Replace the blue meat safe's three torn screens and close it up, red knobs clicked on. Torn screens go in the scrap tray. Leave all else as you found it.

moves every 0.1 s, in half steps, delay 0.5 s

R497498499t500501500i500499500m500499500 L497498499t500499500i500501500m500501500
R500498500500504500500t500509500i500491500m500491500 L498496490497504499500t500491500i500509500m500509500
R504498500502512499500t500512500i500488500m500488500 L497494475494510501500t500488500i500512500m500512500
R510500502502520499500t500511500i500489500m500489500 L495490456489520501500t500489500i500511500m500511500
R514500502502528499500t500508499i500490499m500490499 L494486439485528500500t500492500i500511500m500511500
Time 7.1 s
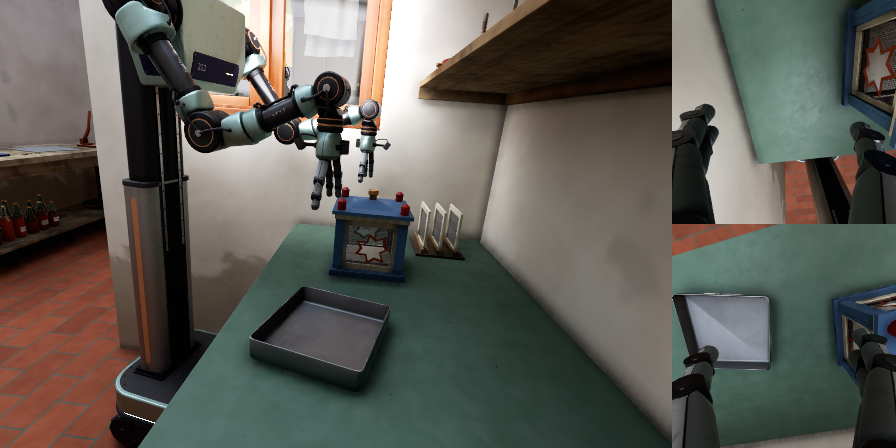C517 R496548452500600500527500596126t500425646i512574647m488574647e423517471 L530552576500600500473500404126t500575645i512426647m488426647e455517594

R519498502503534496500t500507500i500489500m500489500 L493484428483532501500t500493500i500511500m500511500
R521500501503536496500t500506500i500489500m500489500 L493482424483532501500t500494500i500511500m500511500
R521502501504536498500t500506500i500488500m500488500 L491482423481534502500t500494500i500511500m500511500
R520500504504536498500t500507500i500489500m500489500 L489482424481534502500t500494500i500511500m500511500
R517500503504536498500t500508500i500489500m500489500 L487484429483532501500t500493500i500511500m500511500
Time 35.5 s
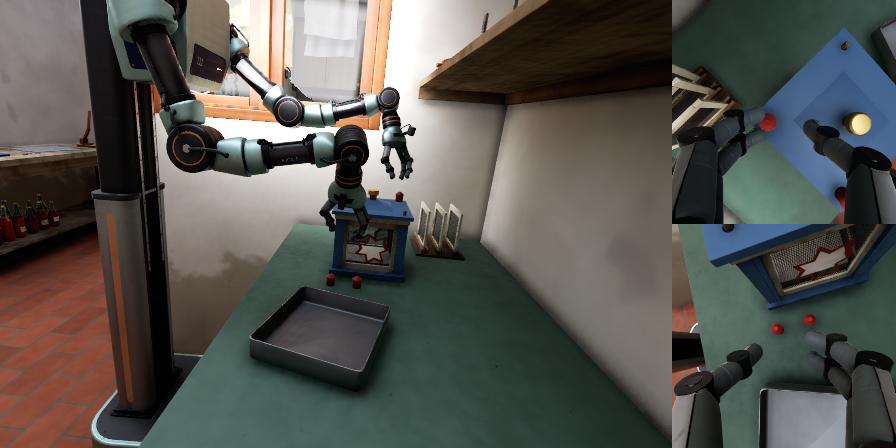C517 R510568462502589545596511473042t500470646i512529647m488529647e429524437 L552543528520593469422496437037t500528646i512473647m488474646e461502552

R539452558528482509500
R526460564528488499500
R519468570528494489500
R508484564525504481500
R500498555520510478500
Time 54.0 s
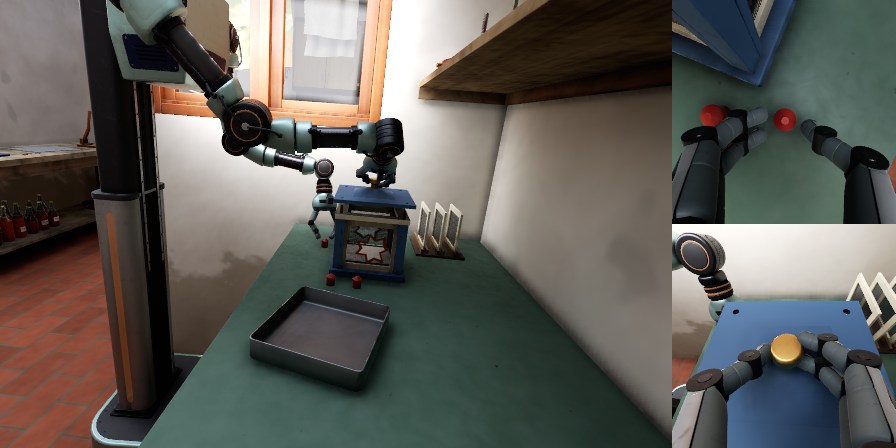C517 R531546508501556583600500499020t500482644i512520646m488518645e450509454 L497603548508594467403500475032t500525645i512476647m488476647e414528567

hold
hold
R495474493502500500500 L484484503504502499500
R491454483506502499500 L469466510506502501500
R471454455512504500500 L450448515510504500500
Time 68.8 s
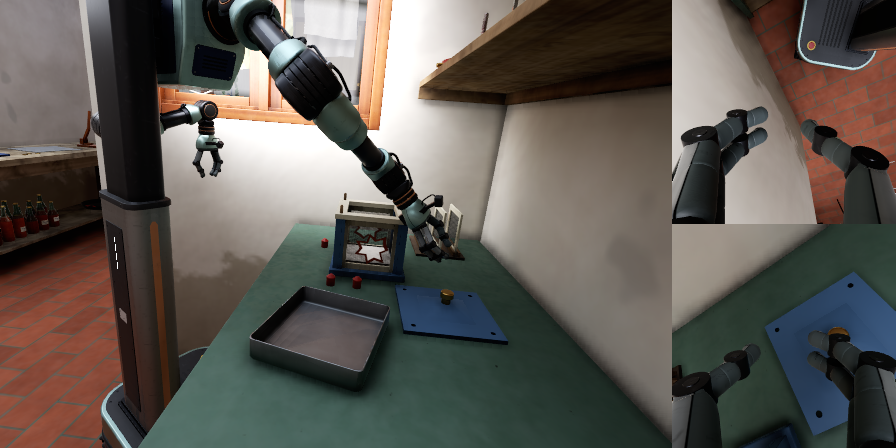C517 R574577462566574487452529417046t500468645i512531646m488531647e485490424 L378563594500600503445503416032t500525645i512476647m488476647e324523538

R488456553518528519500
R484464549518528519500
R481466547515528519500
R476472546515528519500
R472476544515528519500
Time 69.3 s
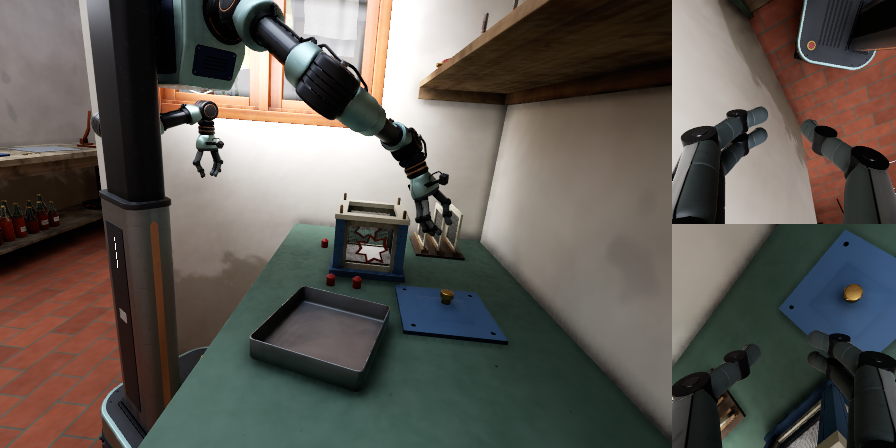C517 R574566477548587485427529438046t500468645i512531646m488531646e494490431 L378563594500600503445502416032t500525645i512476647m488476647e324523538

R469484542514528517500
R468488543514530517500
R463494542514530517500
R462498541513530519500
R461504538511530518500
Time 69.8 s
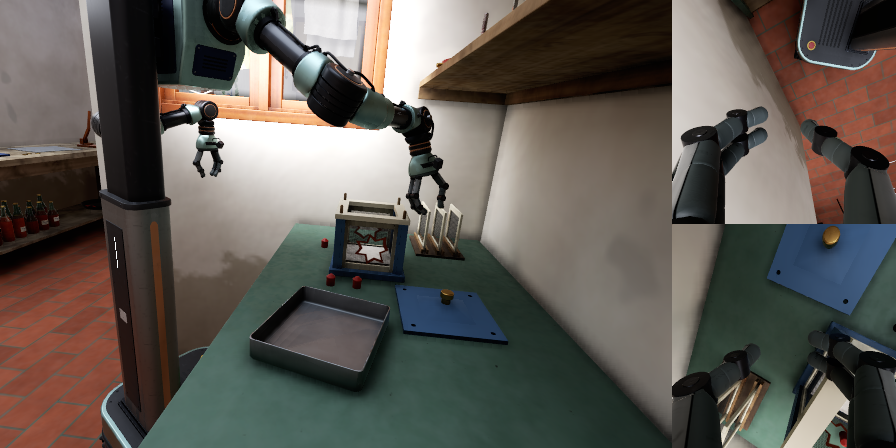C517 R569557491528595489409522465046t500468645i512531646m488531646e498493439 L378563594500600503445502416032t500525645i512476647m488476647e324523538

R464508535510528516500
R469510526507522514500
R477508517503514508500
R486504509502506504500
hold
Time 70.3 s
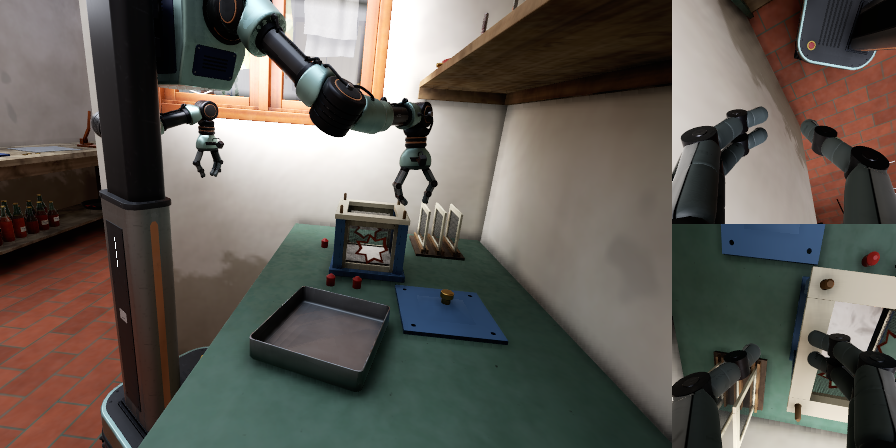C517 R560556503509600496401508493046t500468645i512531646m488531646e499498447 L378563594500600503445502416032t500525645i512476647m488476647e324523538

hold
hold
hold
hold
R498498496
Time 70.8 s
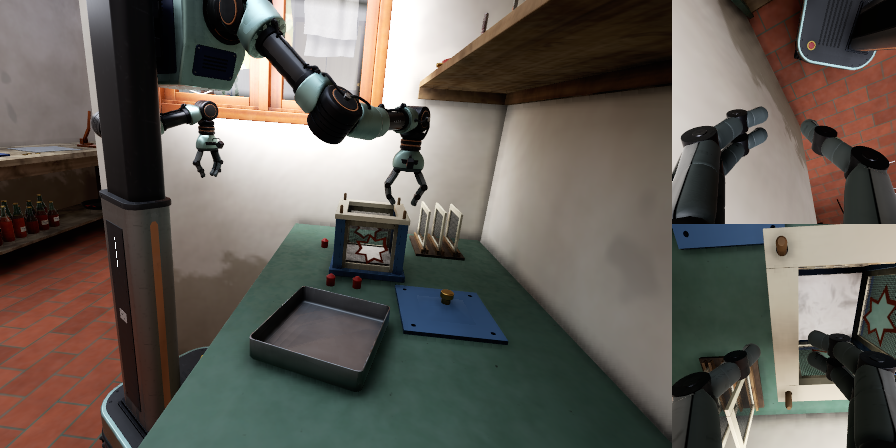C517 R554558508500600500400500508046t500468645i512531646m488531646e498502452 L378563594500600503445502416032t500525645i512476647m488476647e324523538

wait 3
R497514500t500503500i500498500m500498500
R497530500501502498500t500514497i500490498m500490498
R494536500t500505500i500495500m500495500
R496532499t500504500i500496500m500496500
R496518499t500502501i500497501m500497501
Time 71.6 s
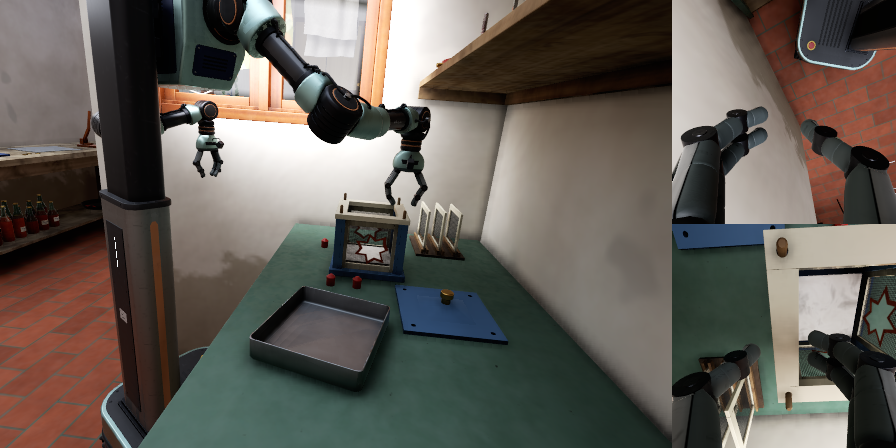C517 R554559508499600500400499508046t500468645i512531646m488531646e498502452 L378563594500600503445502416032t500525645i512476647m488476647e324523538

Ri500496501m500496501
R498498499t500504500i500496500m500496500
Rt500499500i500498500m500498500
Rt500514495i500489496m500489496
Rt500528487i500478492m500478492
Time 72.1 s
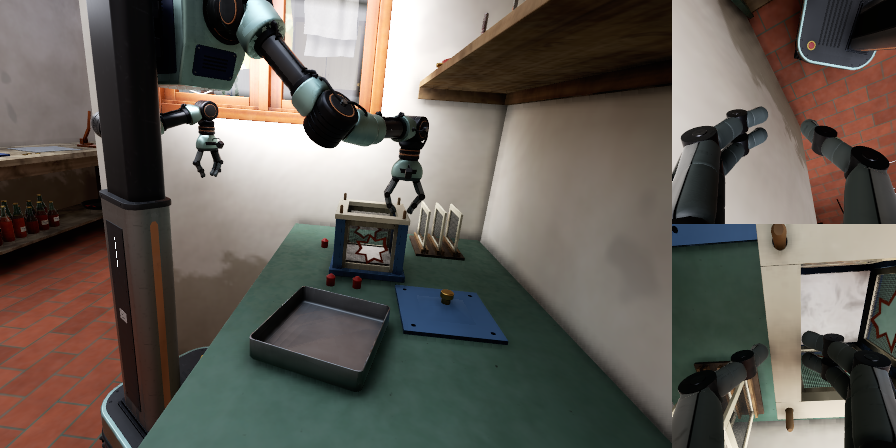C517 R554566508500600501400500509033t500475645i512525646m488525646e495505453 L378563594500600503445502416032t500525645i512476647m488476647e324523538

Rt500537479i500471487m500471487
Rt500535480
Rt500535480
hold
R497496500t500534481
hold
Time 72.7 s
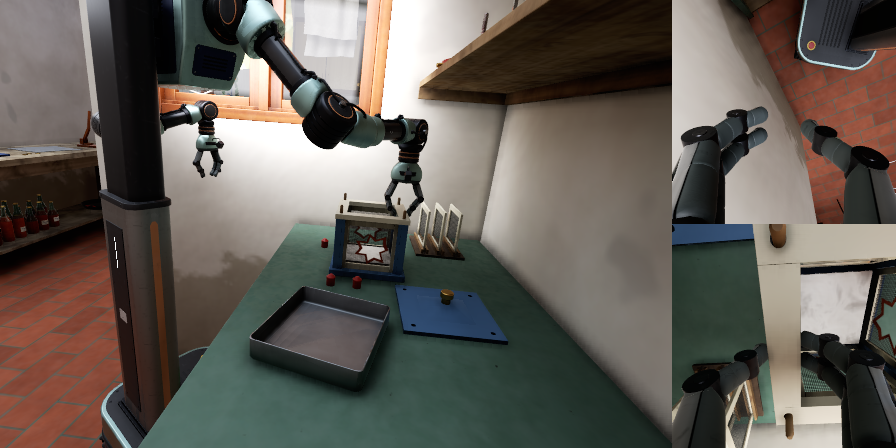C517 R554567508500600500400500509025t500479645i512521646m488521646e495505454 L378563594500600503445502416032t500525645i512476647m488476647e324523538

R497496500
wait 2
R498492499500500506500
R498484499501500511500
R497468500501500511500
R497452500
R497446500500500503500
R496452499
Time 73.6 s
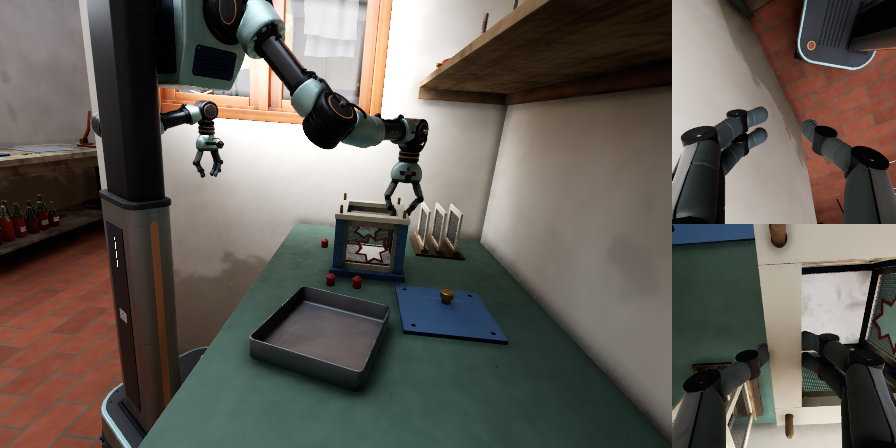C517 R554567508499600501400499509024t500480644i512521646m488521646e495505454 L378563594500600503445502416032t500525645i512476647m488476647e324523538

R496472499
hold
hold
hold
R497496500t500533482i500470487m500470487
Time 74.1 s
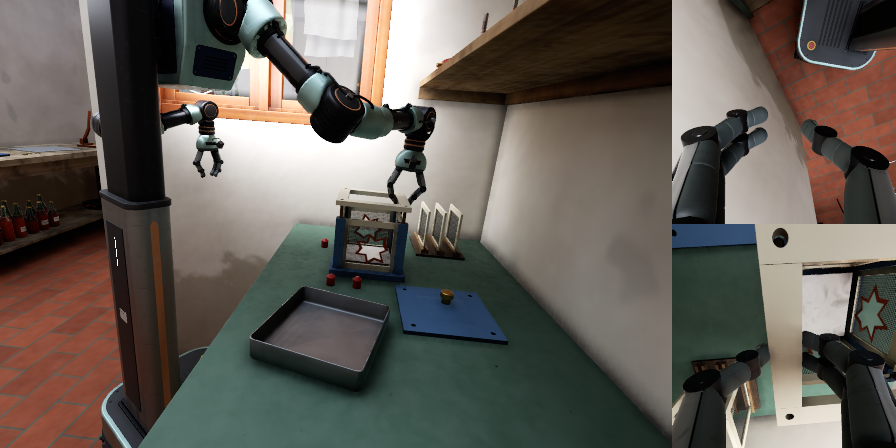C517 R554557508493600501401493509024t500481644i512522646m488522646e499502454 L378563594500600503445502416032t500525645i512476647m488476647e324523538

hold
R497490497499502502500
R498480499499508502500
R500478497500516500500
R502486494500528500500
R504494493498534499500
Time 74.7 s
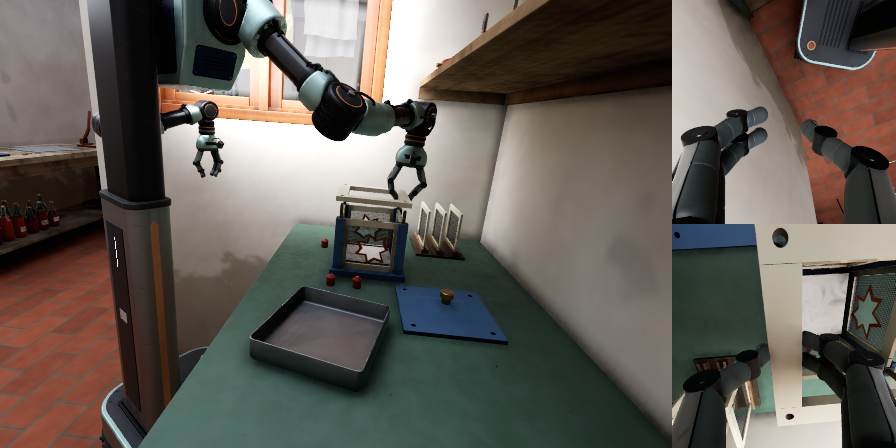C517 R554555508493600501401493509024t500480644i512522646m488522646e500500453 L379563594500600503445502416032t500525645i512476647m488476647e324523538

R505498491498538499500
R504498490500540500500
R505498488502540501500
R506498487502538501500
R508498485502538501500
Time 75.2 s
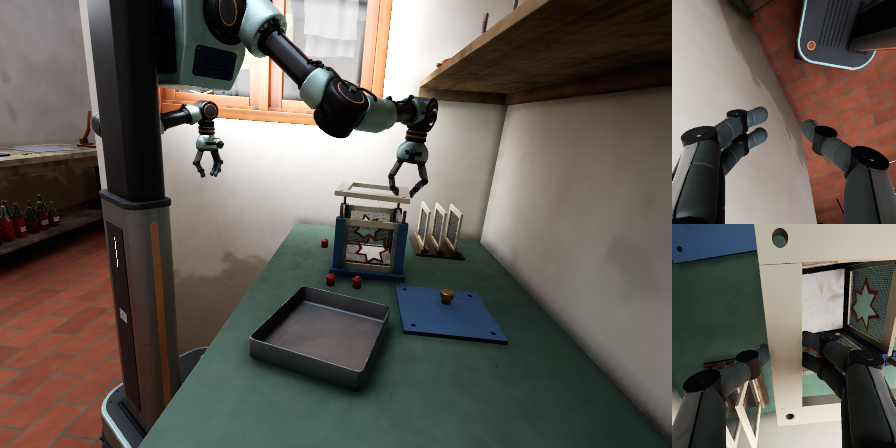C517 R554552507493600501403493521024t500481644i512522646m488522646e501499452 L378563594500600503445502416032t500525645i512476647m488476647e324523538

R508498485502538501500
R509498484503538503500
R509498481503540503500
R510498479502538504500
R511498478503538505500
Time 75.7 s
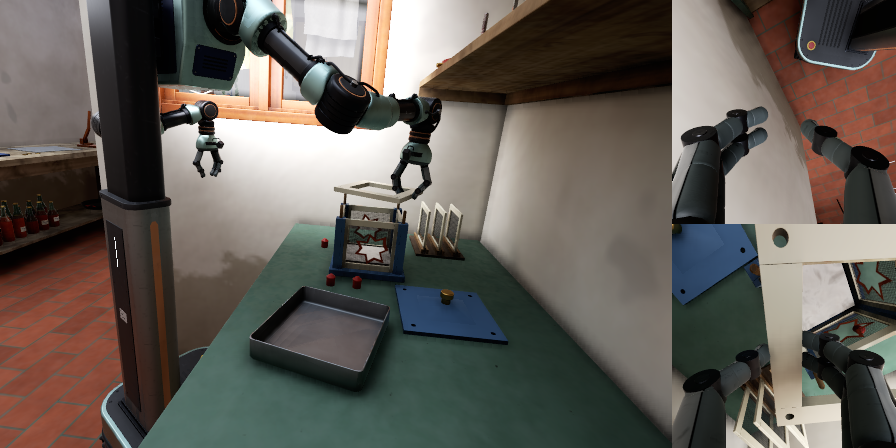C517 R557552505494600503416493554024t500481644i512522646m488522646e501496449 L378563594500600503445502416032t500525645i512476647m488476647e324523538

R514496475505538504500
R517496472505538504500
R515496471503538505500
R516494469503538505500
R519494466503540503500
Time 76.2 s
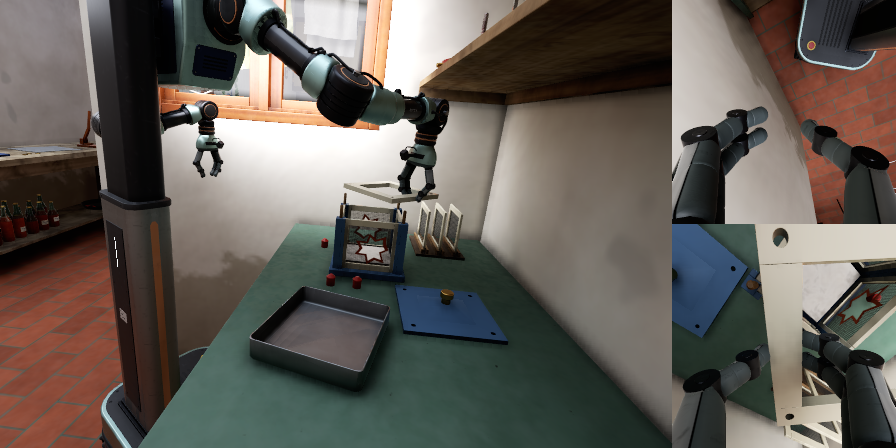C517 R560553500494600507442491581024t500481644i512522646m488522646e502492445 L378563594500600503445502416032t500525645i512476647m488476647e324523538

R519494463503538503500
R517494462503538503500
R518494458503538503500
R520496456500538503500
R517498456499538502500
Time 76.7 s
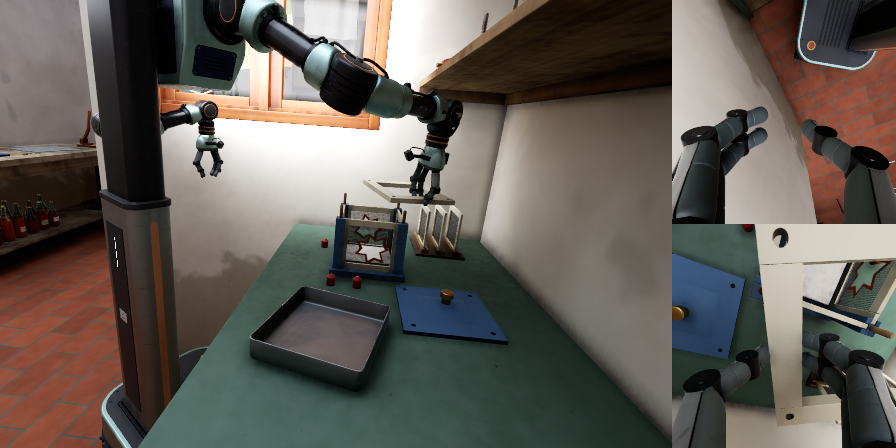C517 R565553493493599512474487596024t500481644i512522646m488522646e504486441 L378563594500600503445502416032t500525645i512476647m488476647e324523538

R514500457500538500500
R513504455497538500500
R510506455496538499500
R506510457496538499500
R501514459496538499500
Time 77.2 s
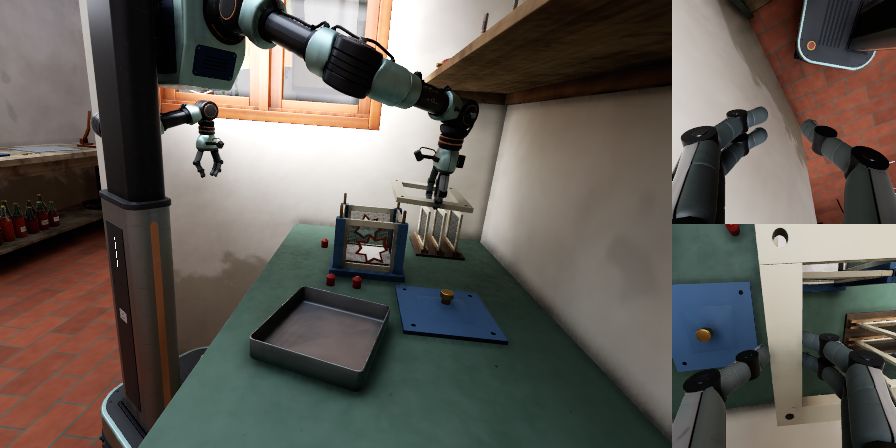C517 R571553482495599515511485598024t500481644i512522646m488522646e505479436 L379563594500600503445502416032t500525645i512476647m488476647e324523538

R496518462493538499500
R492520464493538499500
R488524465494538498500
R482528466496538499500
R477532469494538500500t500532483i500469486m500469486
